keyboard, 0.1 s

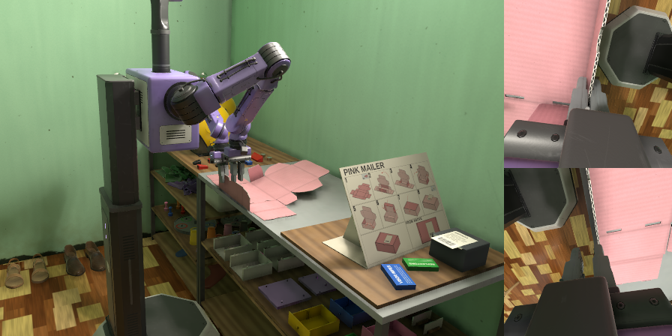R -38 536 1593, 1 100 0, 88 -1 47, 18. L -96 597 1741, 11 97 -21, -88 0 -47, 7. Base. Camera 649, 1 30 95, 100 -4 0

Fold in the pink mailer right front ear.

R> d1 f10 s13 x10 L> w1 x7
